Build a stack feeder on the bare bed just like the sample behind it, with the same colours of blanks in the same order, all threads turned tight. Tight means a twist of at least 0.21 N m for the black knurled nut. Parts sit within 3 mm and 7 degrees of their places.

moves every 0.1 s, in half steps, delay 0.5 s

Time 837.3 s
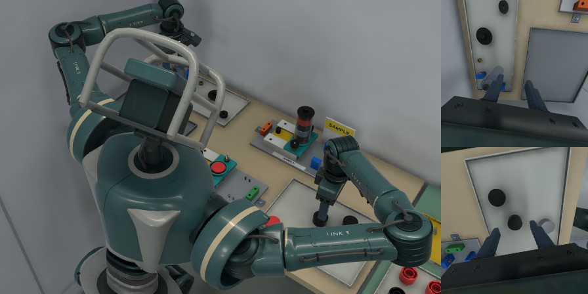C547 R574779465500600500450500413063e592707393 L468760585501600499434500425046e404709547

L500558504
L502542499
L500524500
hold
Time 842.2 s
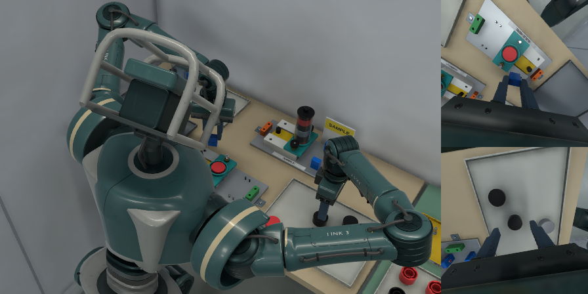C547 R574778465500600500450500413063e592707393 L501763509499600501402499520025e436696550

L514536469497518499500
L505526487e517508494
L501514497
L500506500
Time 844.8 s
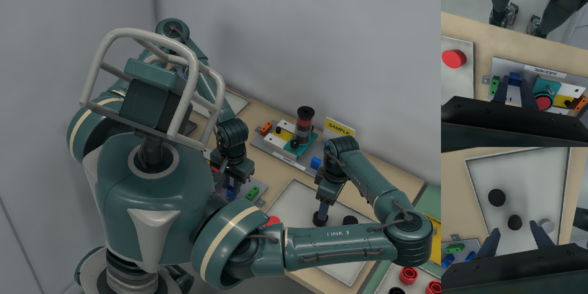C547 R574779465500600500450500413063e592707393 L512783483500600501419500559025e473702541

hold
L500500500500500500510
hold
hold
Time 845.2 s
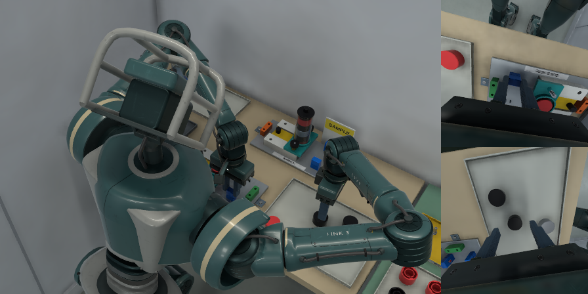C547 R574779465500600500450500413063e592707393 L512785483500600501419500559025e474703541

hold
L500492500
L500482500
L499470507500494500500
L499462521500482500500
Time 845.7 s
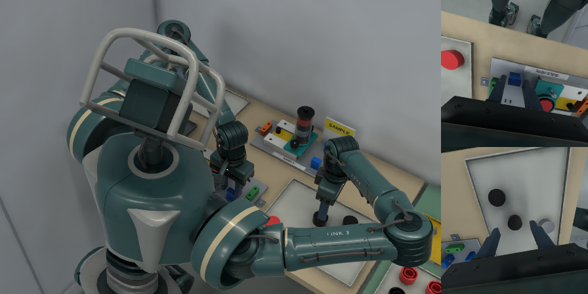C547 R574779465500600500450500413063e592707393 L512785483500600501419500559035e474703541

L498462546500466500503
L497466580500450500500
L495476605500440500503
L493484622500436500500
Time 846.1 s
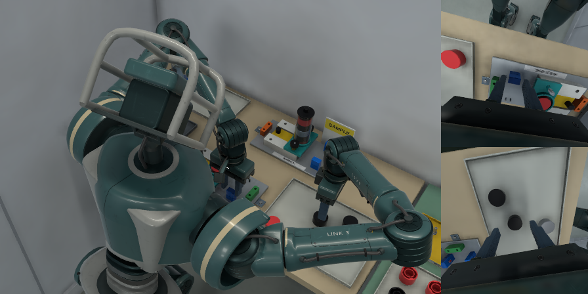C547 R574779465500600500450500413063e592707393 L512782484500600501418500557035e473701542

L492492626500436500500e416502523
L492496631500438500500e424506517
L493500628500440500504e438506510
L492506631501438502500e451514508
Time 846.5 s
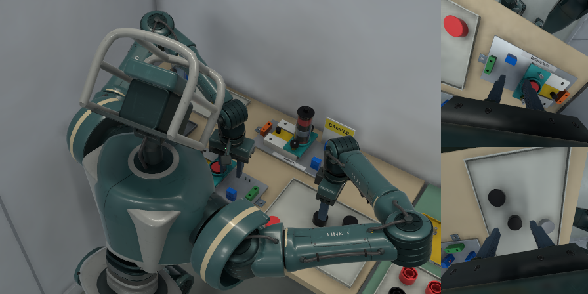C547 R574779465500600500450500413063e592707393 L512775495500600501406500534041e464699545

L493508628503438501500e463516507
L492514626502438499500e474516506
L493518622502440499500
L494522610502442499500
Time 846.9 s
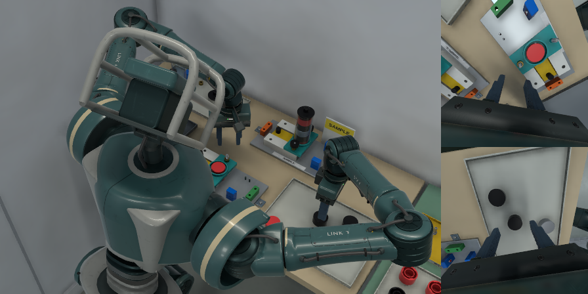C547 R574779465500600500450500413063e592707393 L511774521500600500401500489045e446699550

L495524589502448499500
L497526571502452499500
L498526546500466500500
L500524522500482500500
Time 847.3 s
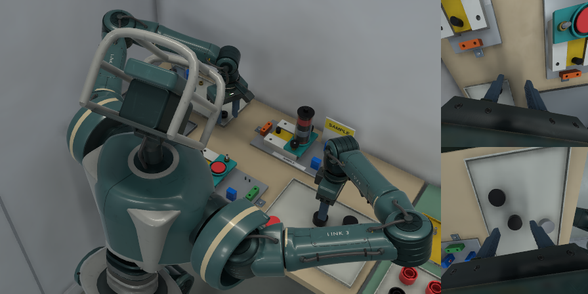C547 R574778465500600500450500413063e592707393 L510776548500600500416500446045e437703552

L501518506
L501510502
hold
hold
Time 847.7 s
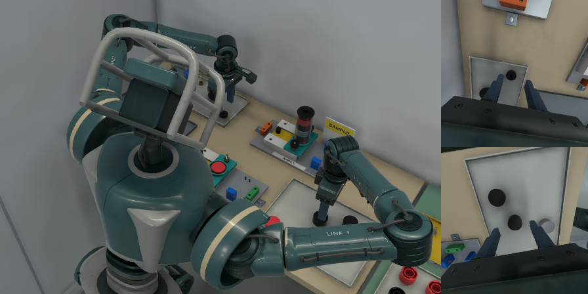C547 R574779465500600500450500413063e592707393 L509781565500600500441500420045e437706553

hold
L502500499
hold
hold
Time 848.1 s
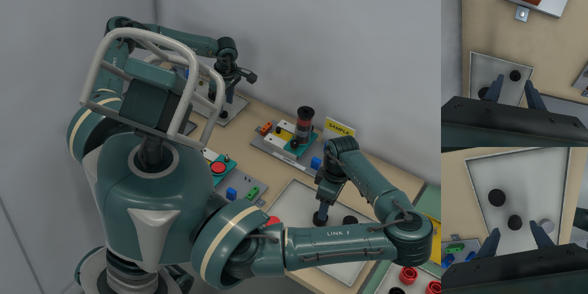C547 R574779465500600500450500413063e592707393 L509784567500600500444500417045e438708553

hold
L499510498
L499520498500500500495
L497532499
L497536499
L499530498
L499518498
L500508500
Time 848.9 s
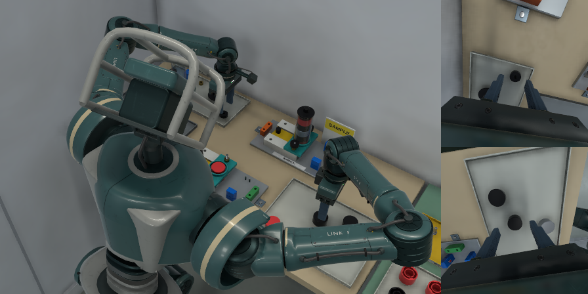C547 R574779465500600500450500413063e592707393 L509785567500600500444500417045e438708553

hold
hold
L500500500500500500480
hold
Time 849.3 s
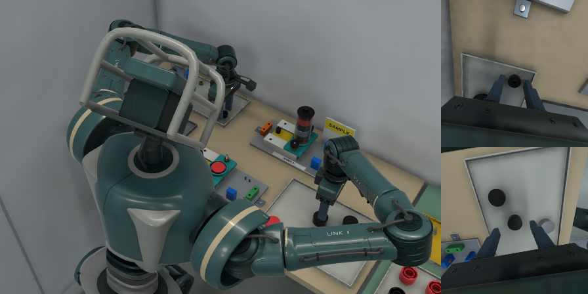C547 R574779465500600500450500413063e592707393 L509791567500600500444500417040e439711554

hold
hold
hold
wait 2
L500500500500500500492
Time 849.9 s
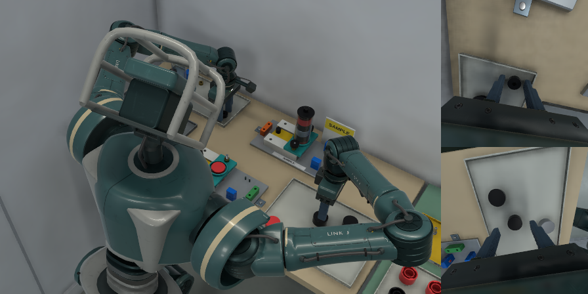C547 R574779465500600500450500413063e592707393 L509792567500600500444500417040e439712554

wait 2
L500488500
L500476496500502500500
L501460479500506500500
L501450457500510500500
L503446429500516500500e490464494
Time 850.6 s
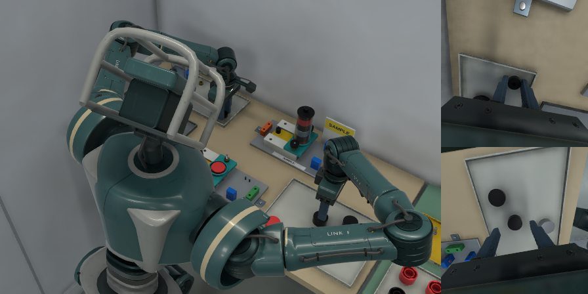C547 R574779465500600500450500413063e592707393 L509792567500600500444500417027e439712554

L503448405500520500500
L504452389500520500500
L502456381498520501500
L503464378498520501500
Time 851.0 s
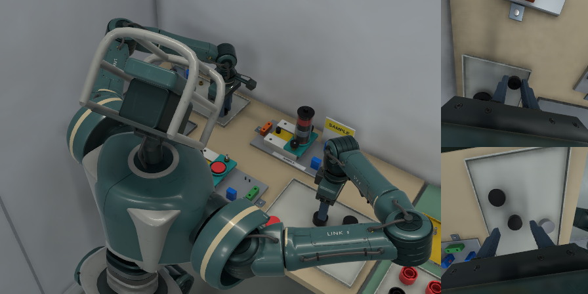C547 R574779465500600500450500413063e592707393 L509786564500600500442500419027e438710554

L505470382498520501500
L504480389498520501500
L502492403498520501500e539478490
L501506424498516501500
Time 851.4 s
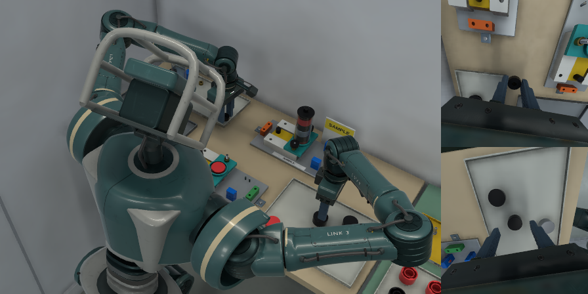C547 R574779465500600500450500413063e592707393 L509775541500600501430501429027e437701552

L501514444498514501500
L501520470
L502518490
L499514498
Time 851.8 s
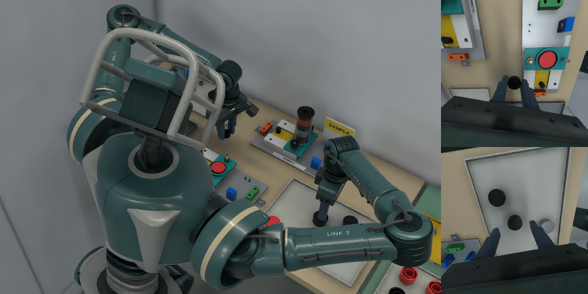C547 R574779465500600500450500413063e592707393 L509771518500600501421500439027e444697550

L500508500
hold
hold
hold
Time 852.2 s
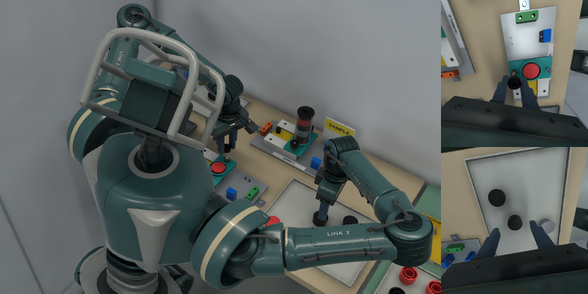C547 R574779465500600500450500413063e592707393 L509773511499600500417499444027e449696549

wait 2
L502502499
L504502498
L503504496
L501506497
L500510500
L500512500
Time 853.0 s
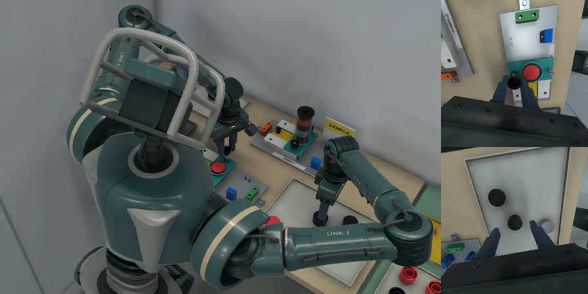C547 R574779465500600500450500413063e592707393 L509775511499600500417499444027e449697549

L500512500
L499512498
L500510500
L498510501
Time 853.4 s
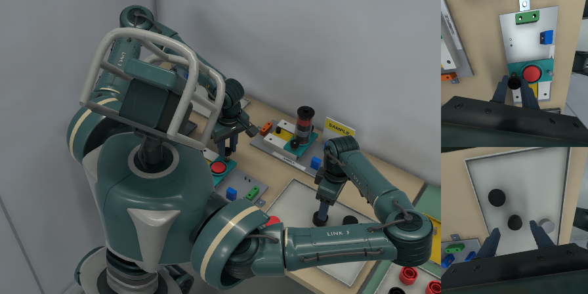C547 R574779465500600500450500413063e592707393 L510776510499600500417499444027e450698549

L498508501
hold
hold
L497504499500532500490
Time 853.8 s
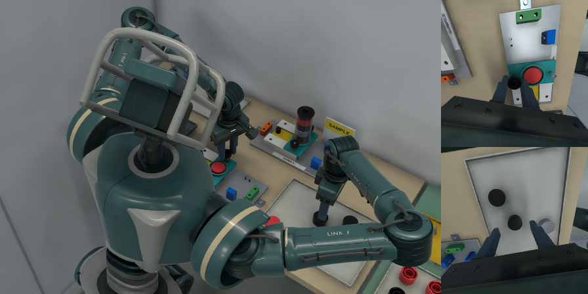C547 R574779465500600500450500413063e592707393 L510778510499600500417500444027e451699549

L500504500500566500500
L498504501500594500500e498506501
L498504501500610500500
L498504501503618501500
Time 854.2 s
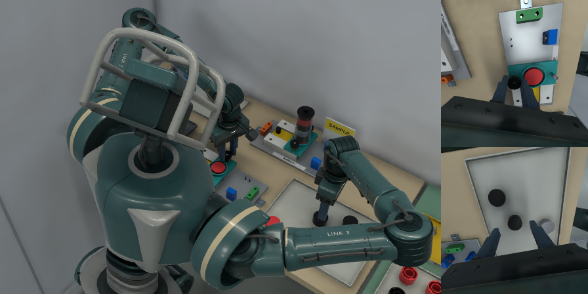C547 R574779465500600500450500413063e592707393 L510779510500600500417500444027e451699550

L498504501503620501500
L500504500501620502500
L501504502501622502500e499506503
L501504502501620502500
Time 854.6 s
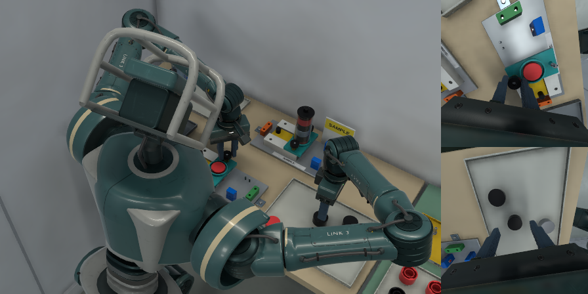C547 R574779465500600500450500413063e592707393 L510779510500600500402500481027e451700550

L501504502501620502500
L501504502503620501500
L501504502503622501500e502502499
L503504501503622501500
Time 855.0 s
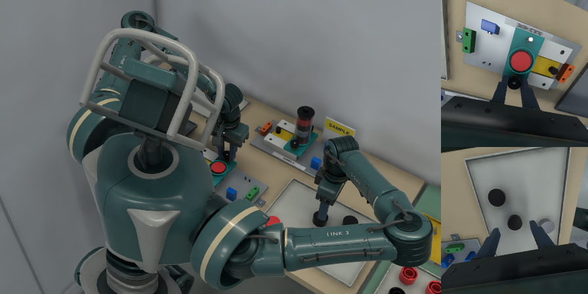C547 R574779465500600500450500413063e592707393 L509779510500600500420500560027e450703551

L503504501503622501500
L502504499503622501500
L502504499502622499500
L502504499500620500500e499506503
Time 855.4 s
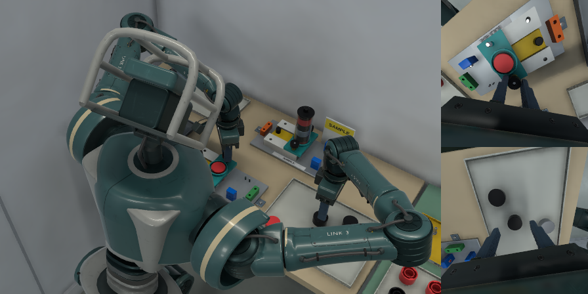C547 R574779465500600500450500413063e592707393 L509779511500600500493500600027e449704551

L502504499500620500500
L502504499500622500500
L501504497501622502500
L501504497501622502500e505500497
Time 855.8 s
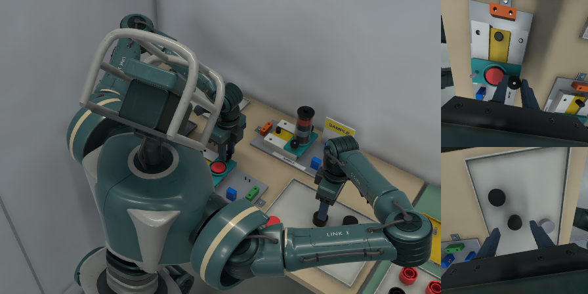C547 R574779465500600500450500413063e592707393 L509779511500600500571500570027e449705551

L501504497501620502500
L501504497501620502500
L501504497501620502500
L499504498501620502500
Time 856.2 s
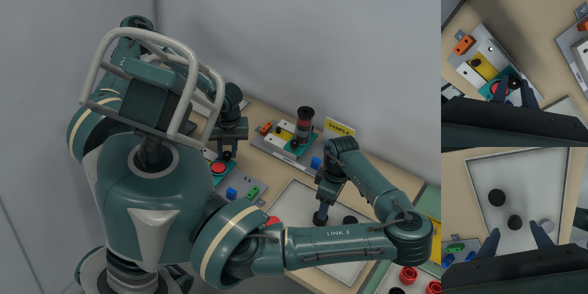C547 R574779465500600500450500413063e592707393 L510779511501600500600499493027e449707552

L499504498503620501500e504502500
L499504498503604501500
L499504498503584501500
L499504498503548501500
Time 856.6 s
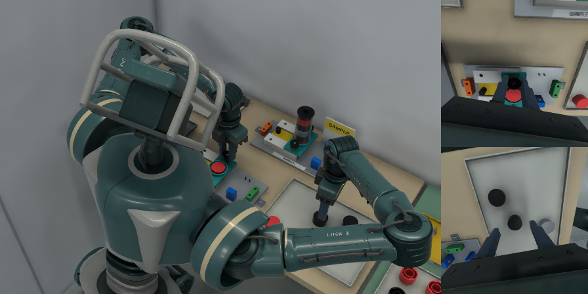C547 R574779465500600500450500413063e592707393 L510779511501600499560499420027e449708552

L499504498503520501500
hold
hold
L500500500500500500500
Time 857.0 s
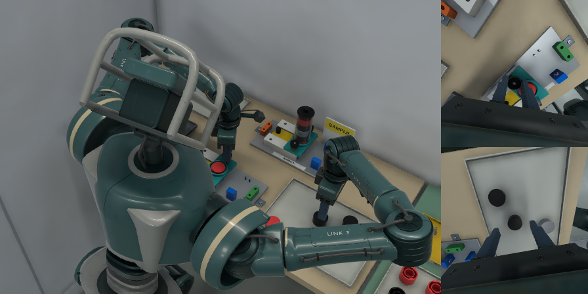C547 R574778465500600500450500413063e592707393 L510780511500600499483499402027e449709552

hold
hold
hold
L500502500500468500510
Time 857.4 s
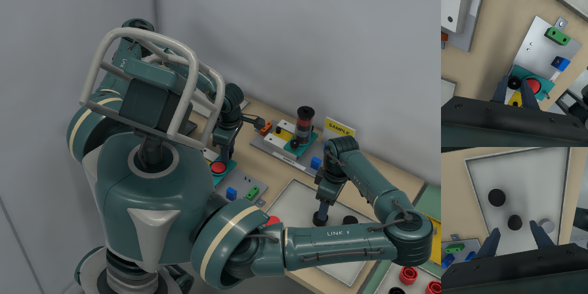C547 R574779465500600500450500413063e592707393 L510780511500600499462500408027e449709552

L499502498500434500509
L499502498500406500500
L500502500499390498500e501492497
L500500500499382498500
L500498500499380498500
L500500500500380500500
L500502500499380498500e502494499
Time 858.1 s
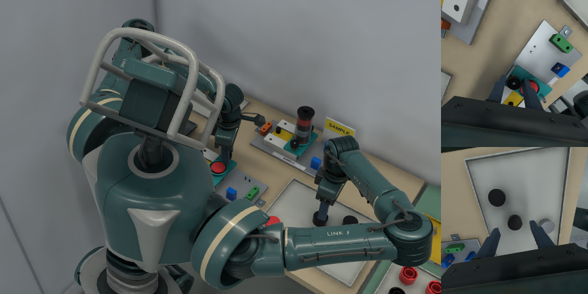C547 R574779465500600500450500413063e592707393 L510780510500600500483500401036e449709552

L500500500499380498500
L500500500499378498500
L499500503499378498500e499494498
L501500502499378498500
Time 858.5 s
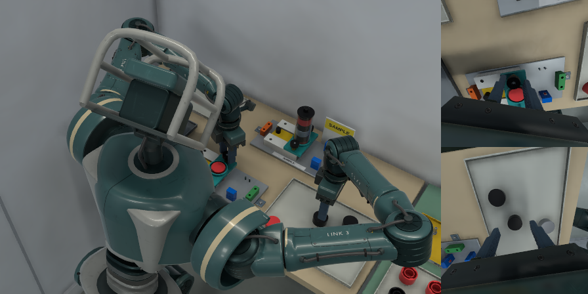C547 R574779465500600500450500413063e592707393 L510780510500600500560500420036e449708552

L500500500499380498500
L499500498497380499500e501490497
L500500500499380498500
L500500500499380498500
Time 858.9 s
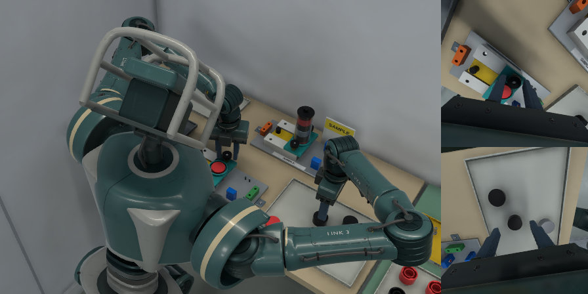C547 R574779465500600500450500413063e592707393 L510780510501600500600499494036e450708552

L500500500500380500500
L500500500499378498500e502492499
L500500500499378498500
L500500500499378498500
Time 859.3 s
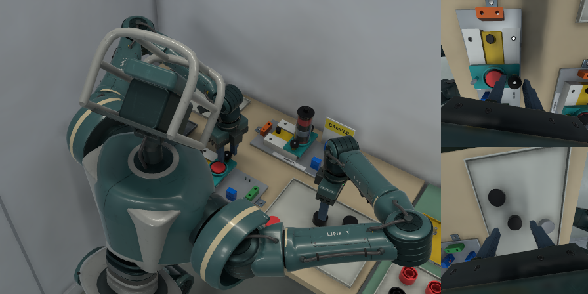C547 R574779465500600500450500413063e592707393 L510780511501600500570499572036e450706551

L498500501498380501500e505490496
L500500500500380500500
L500500500499380498500
L500500500499378498500
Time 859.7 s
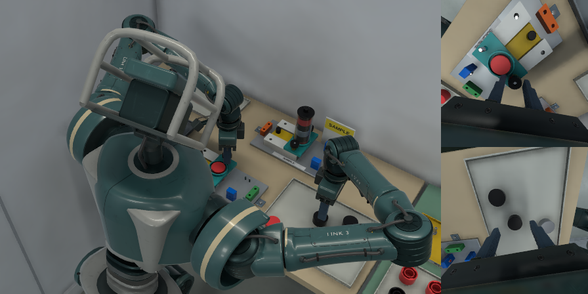C547 R574778465500600500450500413063e592707393 L510780511500600501491499600036e450705551

L498500501499378498500e501490497
L500500500500382500500
L500500500500396500500
L500500500499422498481
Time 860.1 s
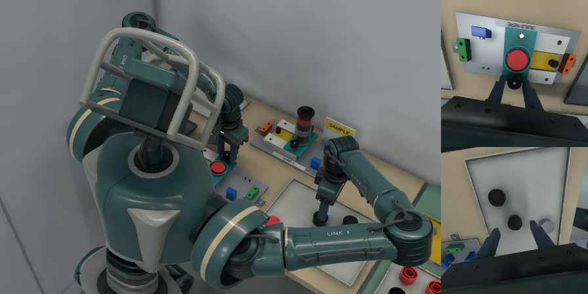C547 R574779465500600500450500413063e592707393 L510780511500600501418499558036e451703551

L500500500499482498500
L500500500500544500500e498500501
L500500500501590502500
L500500500501612502500
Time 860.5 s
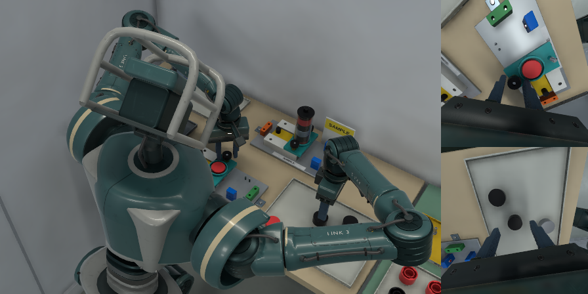C547 R574778465500600500450500413063e592707393 L510780511500600500403500475036e451702550

L500500500501618502500
L500500500501620502500e500504500
L500500500501622502500
L500500500504622503500
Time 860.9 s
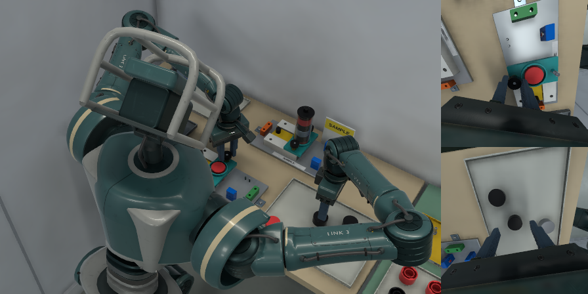C547 R574779465500600500450500413063e592707393 L510780511500600500409500458026e450702550

L500500500504622503500
L500500500503620501500e502500499
L500500500501620502500
L500500500503622501500
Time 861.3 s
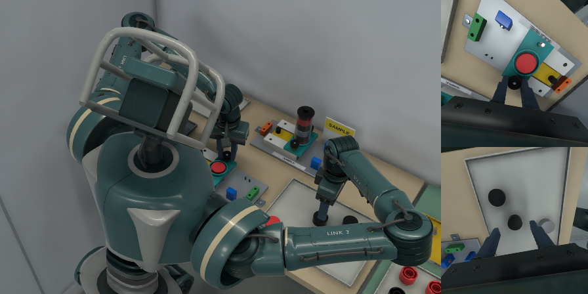C547 R574779465500600500450500413063e592707393 L510780511501600500408501538026e450703551

L502500499503620501500
L502500499503622501500
L502500499503620501500e503500501
L502500499503622501500
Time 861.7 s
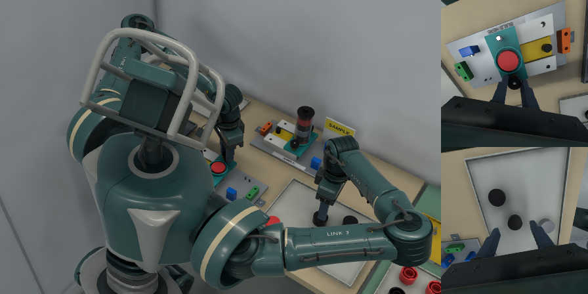C547 R574779465500600500450500413063e592707393 L510780511501600500469500595026e449705551

L502500499503620501500
L501500497500622500500
L501500497500622500500e496504502
L501500497500620500500
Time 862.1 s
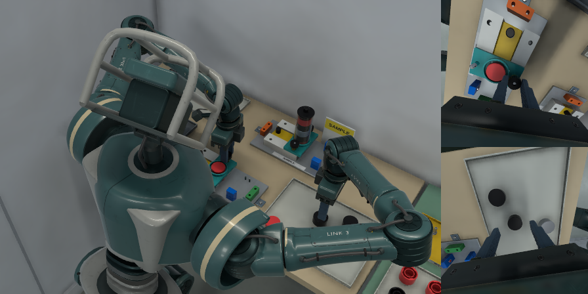C547 R574779465500600500450500413063e592707393 L510780511500600500552500585026e449707552

L499500498501620502500
L499500498501622502500e504500498
L499500498501622502500
L499500498501622502500
